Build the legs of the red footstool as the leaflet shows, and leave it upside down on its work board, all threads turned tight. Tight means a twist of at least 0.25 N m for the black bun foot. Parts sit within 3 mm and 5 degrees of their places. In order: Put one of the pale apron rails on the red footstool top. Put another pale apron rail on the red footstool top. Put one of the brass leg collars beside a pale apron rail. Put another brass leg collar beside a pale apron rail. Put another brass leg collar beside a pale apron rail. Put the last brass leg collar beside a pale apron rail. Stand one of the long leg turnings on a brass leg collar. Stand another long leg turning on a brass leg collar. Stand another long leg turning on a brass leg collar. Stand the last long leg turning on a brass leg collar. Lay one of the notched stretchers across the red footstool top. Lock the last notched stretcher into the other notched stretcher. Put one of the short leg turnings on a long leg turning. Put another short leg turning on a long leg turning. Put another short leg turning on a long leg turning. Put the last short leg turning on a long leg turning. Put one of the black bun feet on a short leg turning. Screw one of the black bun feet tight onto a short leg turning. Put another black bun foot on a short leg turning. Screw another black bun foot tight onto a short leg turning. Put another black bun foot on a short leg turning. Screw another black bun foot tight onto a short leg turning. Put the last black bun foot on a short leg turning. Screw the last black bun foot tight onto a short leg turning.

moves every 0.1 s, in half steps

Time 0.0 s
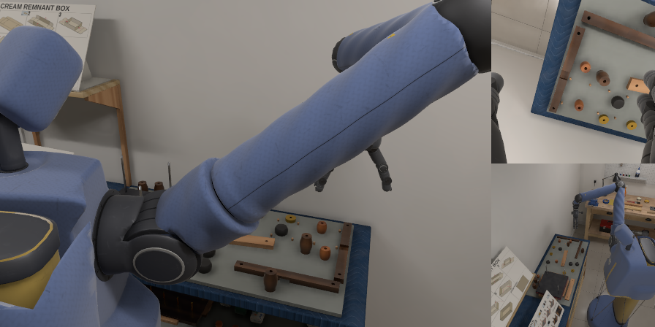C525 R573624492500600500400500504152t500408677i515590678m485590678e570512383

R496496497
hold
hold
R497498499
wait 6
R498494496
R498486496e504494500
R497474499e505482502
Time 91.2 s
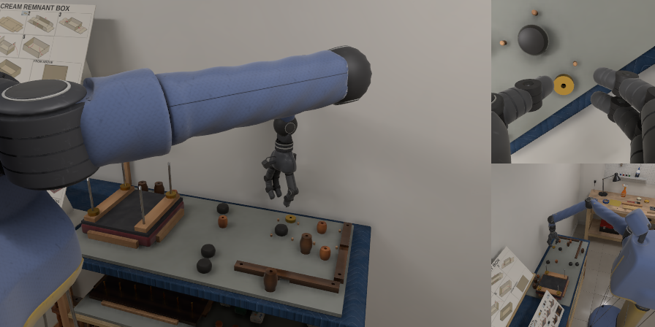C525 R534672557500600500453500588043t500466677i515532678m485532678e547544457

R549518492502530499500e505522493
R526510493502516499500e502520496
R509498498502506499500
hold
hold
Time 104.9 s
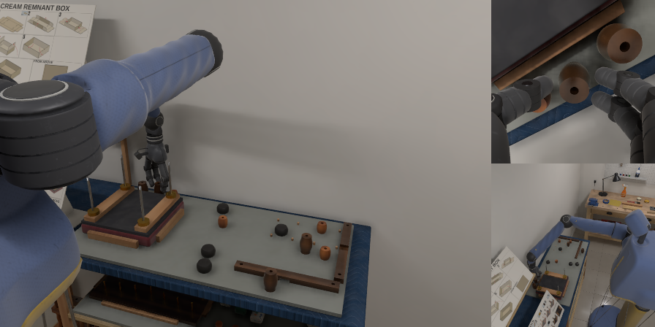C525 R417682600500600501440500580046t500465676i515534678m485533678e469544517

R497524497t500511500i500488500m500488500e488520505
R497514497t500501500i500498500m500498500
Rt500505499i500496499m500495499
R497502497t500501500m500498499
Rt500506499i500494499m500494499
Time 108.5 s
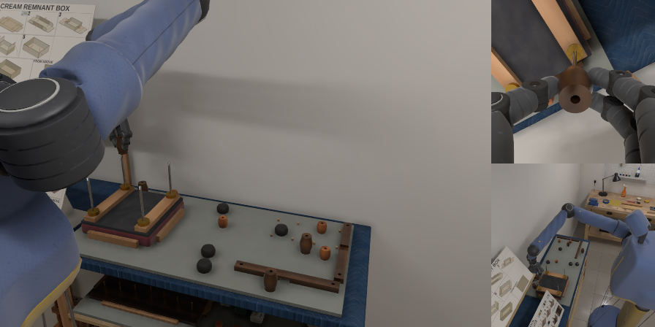C525 R390634587501600499440502580028t500474676i515525678m485524678e461512514

R489502494499500498500
R493504495499500498500
R496506495
R497508497
R497508500
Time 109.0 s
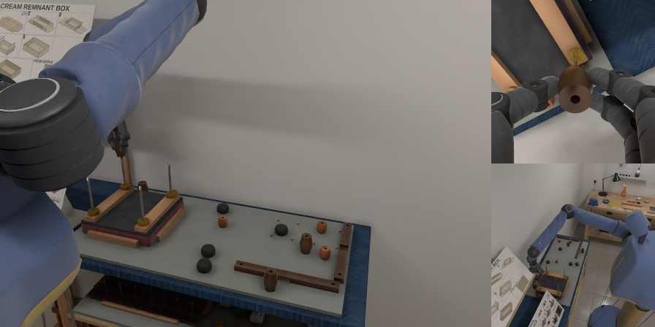C525 R389636586502600498440503580028t500474676i515525678m485524678e460514514

R497508500
R496508498
R496508498
R496508498
hold
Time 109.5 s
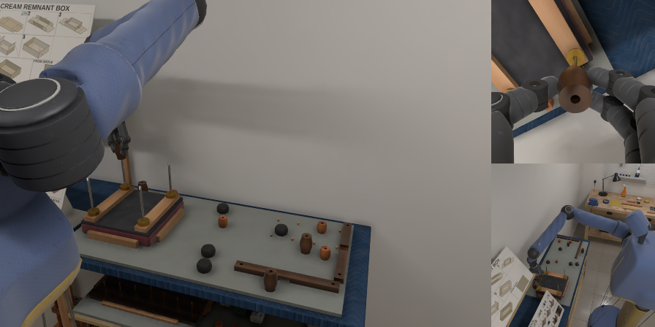C525 R388639586502600498440503580028t500474676i515525678m485524678e459516515

R497500500
hold
hold
R499510496503500503500
R500526494507500505500
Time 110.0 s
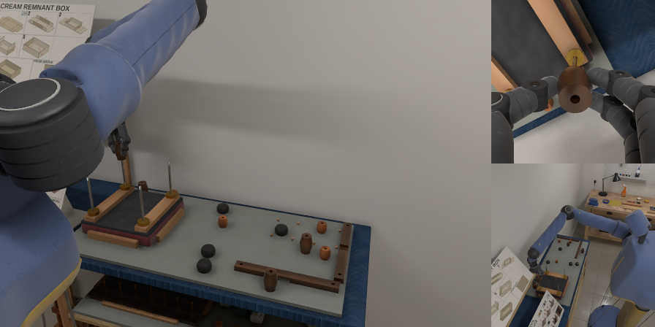C525 R389640586501600498440502580028t500474676i515525678m485524678e461517515

R500542494507500505500e523530502
R497554497e504536507
R496564498e496546511
R496568498e496552511
R497564497e494550511
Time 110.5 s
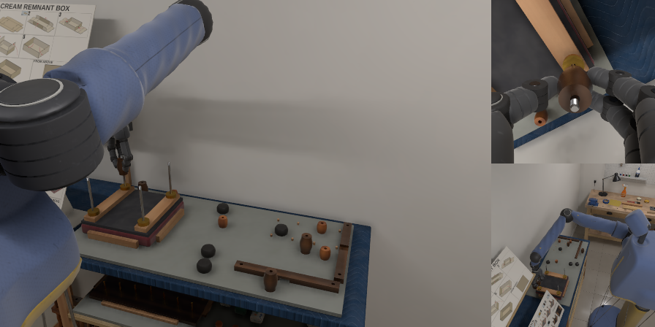C525 R389656586499600501440499580028t500474676i515525678m485524678e463526517

R497556497e492544509
R497538497e497532505
R497524497t500509497i500493498m500495499e495522504
R497510497t500503499i500498499m500498499
R496502498t500499500i500501500m500501500
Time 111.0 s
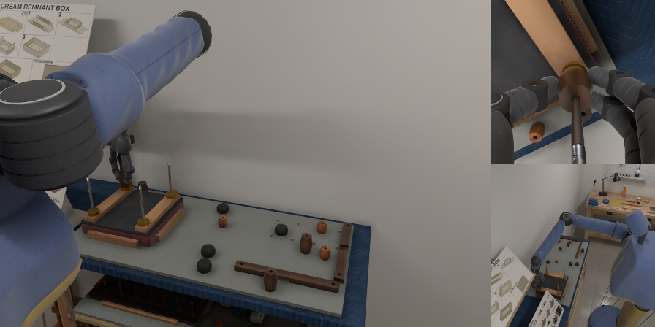C525 R389667585499600501440499580029t500474676i515525678m485524678e462533518

Rt500498500i500502500m500502500
Rt500497500i500503500m500503500
Rt500496500i500504500m500504500
Rt500493500i500506500m500508500
R499498498t500495500m500506500
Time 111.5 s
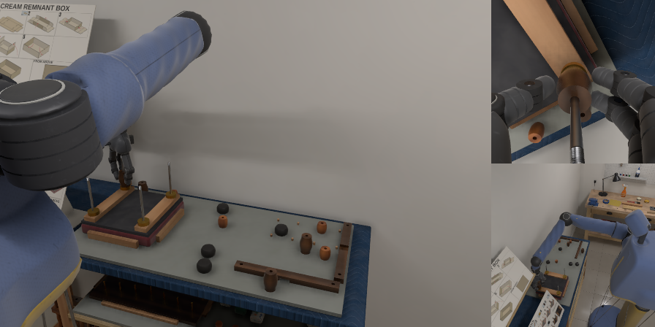C525 R389667585499600501440499580042t500466677i515531678m485531678e462533518

hold
R499494498
R499478498
R497458500
R496430498
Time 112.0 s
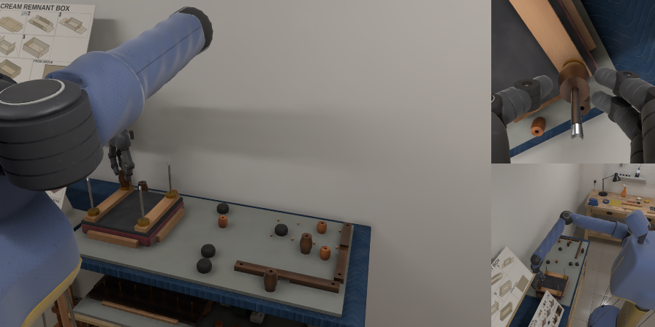C525 R389661585499600501440498580046t500465677i515533678m485533678e463531517

R499406496e508444488
R514394485e520432480
R527394474500498500500e537432473
R550422451e561446466
R574454436497496500500
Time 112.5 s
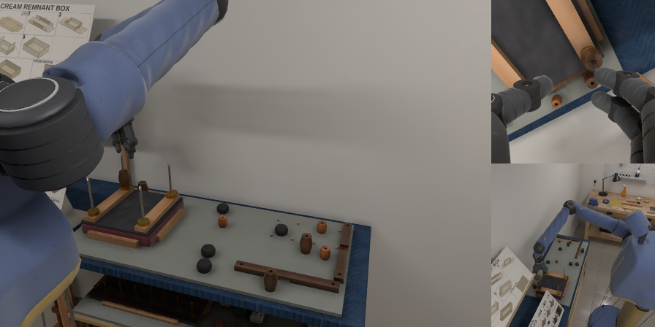C525 R398636577499600502439498579046t500465677i515533678m485533678e473512510

R585488427497494500500
R586510422497494500500
R583524422497496500500e588502455
R583526422499496498500
R582526421499494498500
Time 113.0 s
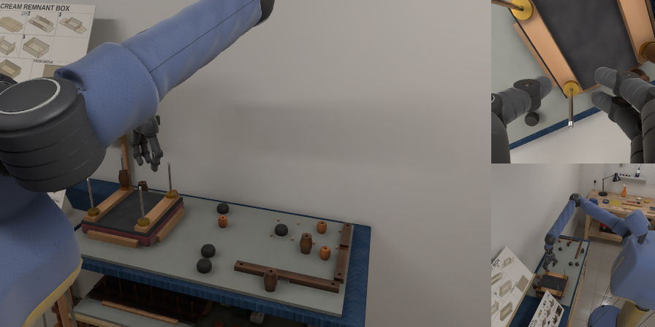C525 R422641556499600502435498576046t500465677i515533678m485533678e499510497

R582524421
R583524422497496500500e581512443
R585526424499494498500e575508440
R582526424499494498500e577512436
R583526422499496498500e577518430
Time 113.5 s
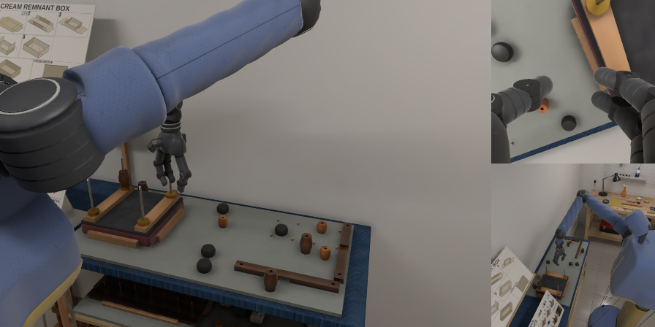C525 R446648535499600502431498572046t500465677i515533678m485533678e523513479

R583524422499496498500e576518426
R583524422497494500500e571516423
R582524424
R582524424499496498500
R583524422499494498500e566524408
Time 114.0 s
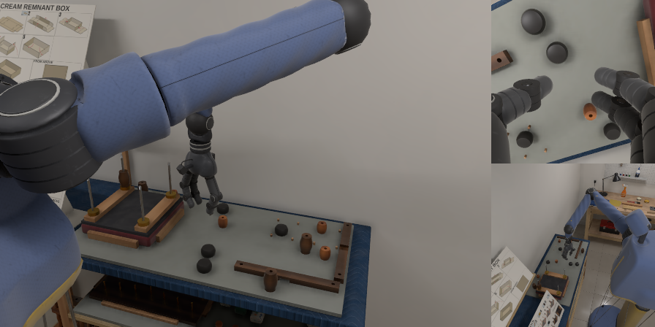C525 R470656514499600501428499569046t500465677i515533678m485533678e543518456

R583524422499494498500e561524405
R582524424e558526399
R582524424500496500500e553528393
R583524425500494500500e551530384
R583524425500494497500e545534384
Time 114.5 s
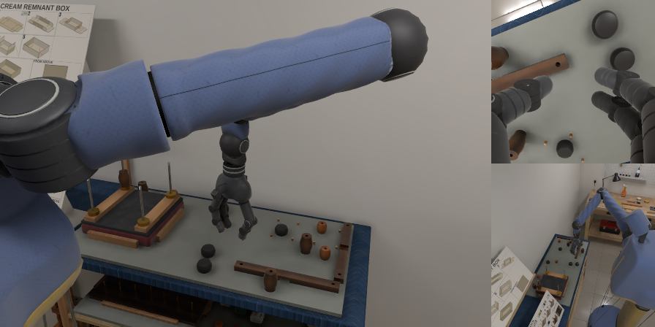C525 R495664493499600501424498565046t500465677i515533678m485533678e559525427

R582526424e538536385
R580524425499496498500e532536382
R573522431499496498500e528550380
R567520439499496498500e522570382
R550514454e514564409
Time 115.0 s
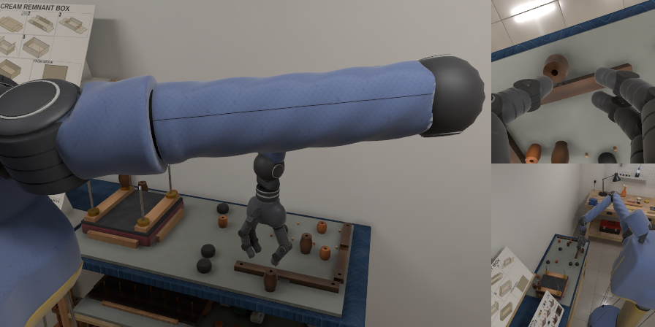C525 R514670475499600501422499562046t500465677i515533678m485533678e568538393

R532508467500498497500e508544432
R514502485500498497500e502522469
hold
hold
hold
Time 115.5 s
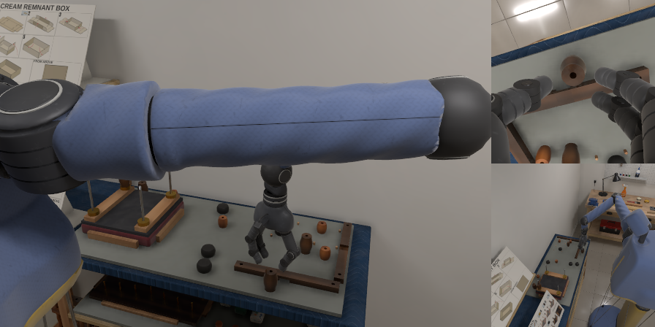C525 R519672471500600501421500562046t500465677i515533678m485533678e568543385

R496510495e502516490
R496524493e502528490
R498538494
R497544497
R494542500e501524504
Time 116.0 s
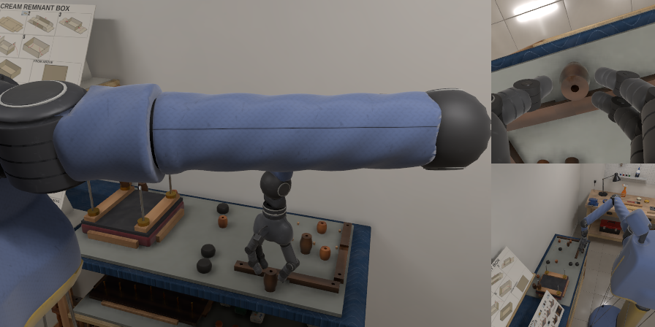C525 R519681470500600500421500562046t500465677i515533678m485533678e569548387

R496534498t500504500i500495500m500496500
R497524497t500512500i500488500m500488500e500520494
R497514500t500503499i500497499m500497499
Rt500502500i500497500m500498500
Rt500502500i500498500m500498500
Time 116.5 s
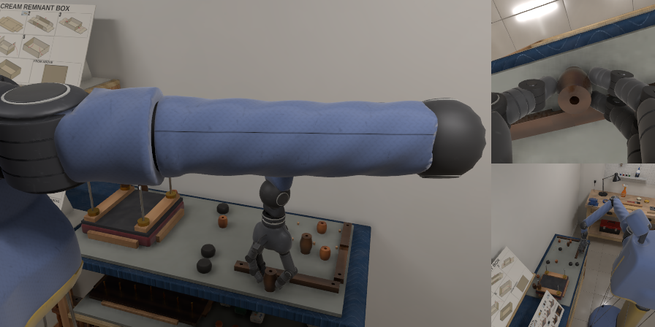C525 R519686471500600501421500562033t500471676i515526678m485527678e569552388

R497498497t500508499i500494499m500494499
Rt500511497i500491498m500491498
Rt500508497i500493498m500493498
Ri500493498
R497494500t500508498
R497480500
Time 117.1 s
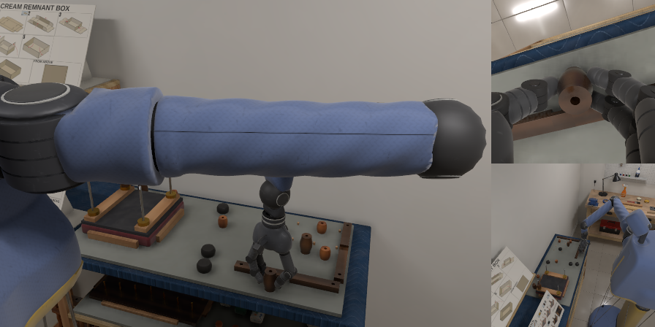C525 R519686470500600501421500562029t500474676i515524678m485525678e569552388

R497460500
R496432501
R493408501
R487394503m500493498
R478388511t500510497i500492498m500492498e500466494
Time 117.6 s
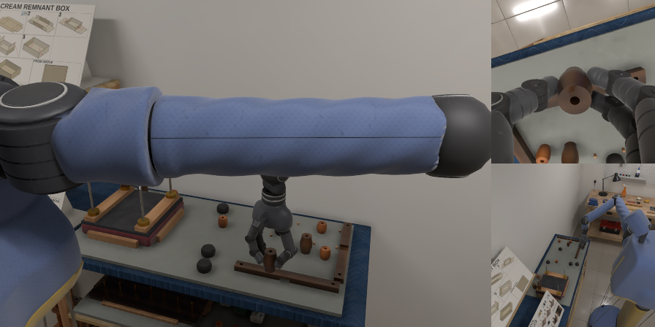C525 R518667471500600501421499562029t500474676i515524678m485525678e569548382

R466388519t500511496i500491497m500491497e497462518
R454394524e496462535
R440404531e496464551
R426416537e492454570
R413432543
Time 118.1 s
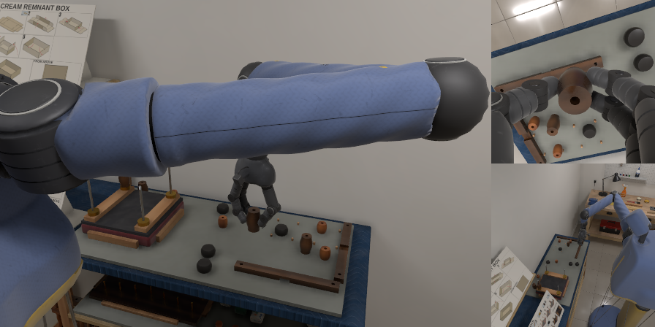C525 R505640478500600501421499562028t500474676i515524678m485525678e567536394

R407446546
R404464549
R404476549e467446605
R403486547e462438602
R397490549e456460607
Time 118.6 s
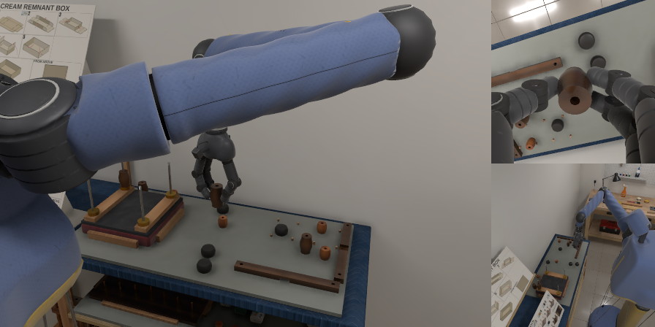C525 R479631492501600501421500562028t500474676i515524678m485525678e558521426

R396498551e453482610
R397500552e448490608
R397500552e442488604
R397500552e438490599
R397498552e437500595
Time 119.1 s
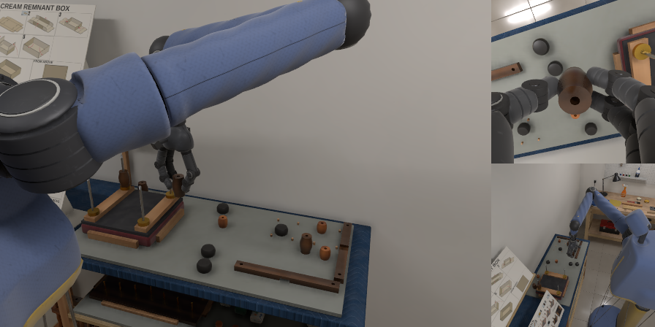C525 R451632507500600500421500562028t500474676i515524678m485525678e540516459

R396500551t500510497i500492498m500492498e431500592
R396502551t500511497i500491498m500491498e429500586
R396500551e429504580
R399500551501500502500t500510497i500492498m500492498e424498574
R400500550t500511496i500491497m500491497e413468565
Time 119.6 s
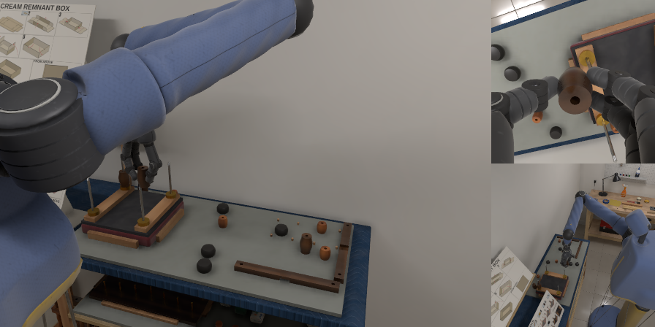C525 R422633522500600500421500562028t500474676i515524678m485525678e517514485

R400500550e409468560
R399498551e414492559
R397498552e417506556
R397500552t500510497i500492498m500492498e414510553
R404502549501500502500t500511496i500492497e416510547
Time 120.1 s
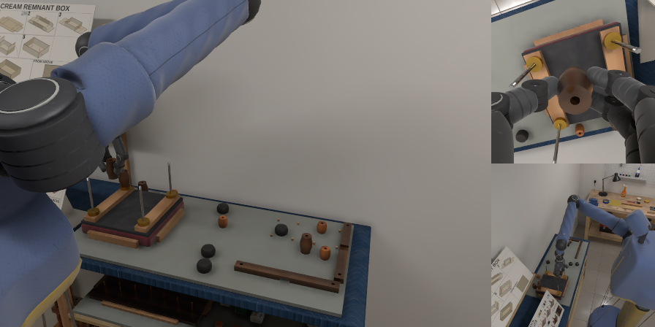C525 R394633536500600500421500562028t500474676i515524678m485525678e489510502

R412502542i500491497m500491497e425510539
R431500533
R453498522
R475496511t500511497i500492498
Rt500508498i500494498m500494498
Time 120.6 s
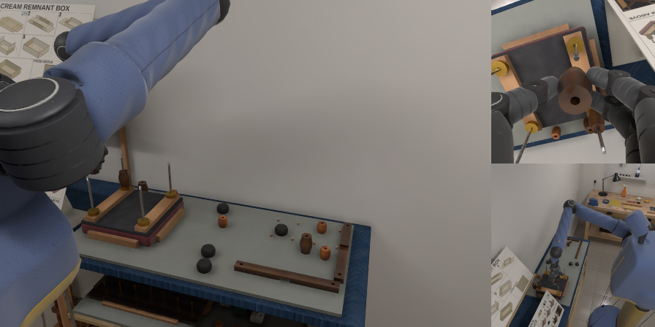C525 R378634545499600500421499562028t500474676i515524678m485525678e474512509

hold
R497498497501500502500
hold
R495498497
R492500494500500497500
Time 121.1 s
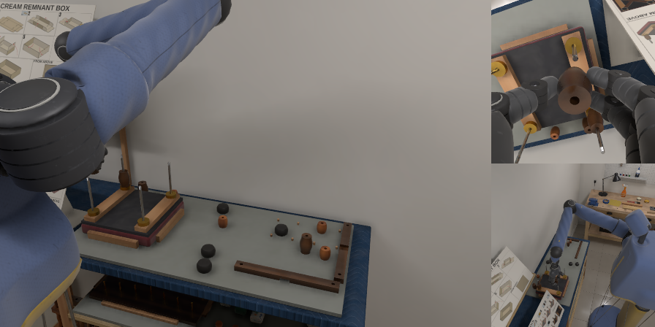C525 R378634545498600501421498562029t500473676i515524678m485525678e475512509

R489500491
R489500491499500498500
R491500489
R491500489497500497500
R489498491
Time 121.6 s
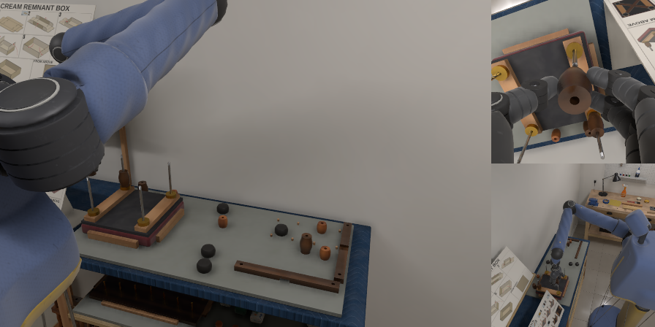C525 R376634542500600499421501562029t500473676i515524678m485525678e472512510

R489498491
R491500489499500498500e486492502
R492502491e482482500
R492504494499500498500e483480499
R493506495e484486500
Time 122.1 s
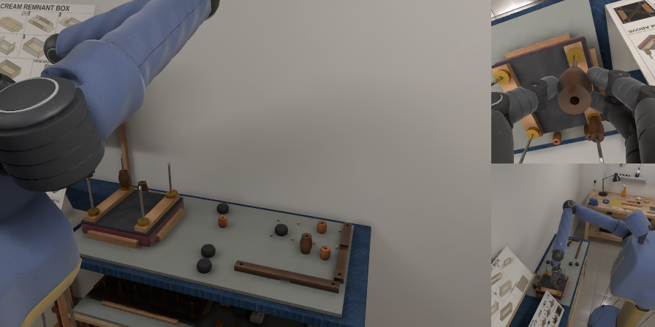C525 R374635540502600498421503562029t500473676i515524678m485525678e467508511

R495508497e490494501
R499508498
R499510498
R497508500
R496508498
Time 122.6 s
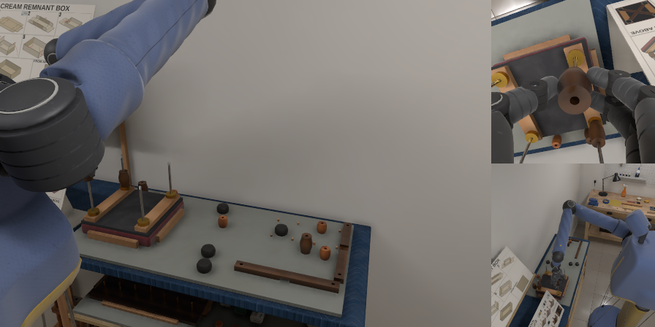C525 R374638540502600498421503562029t500473676i515524678m485525678e466508511

R496508498
hold
hold
R500510497503500503500
R502524496505500506500
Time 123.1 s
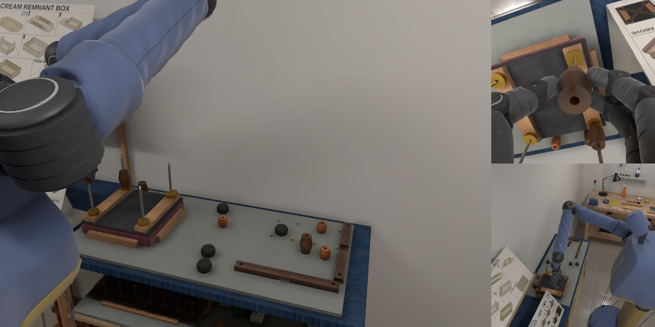C525 R374641540501600499421502562029t500473676i515524678m485525678e467510511

R500542494505500506500
R499556496e504540510
R497566497t500509497
R496568498t500510497i500492498m500492498
R497564497t500511497m500491498
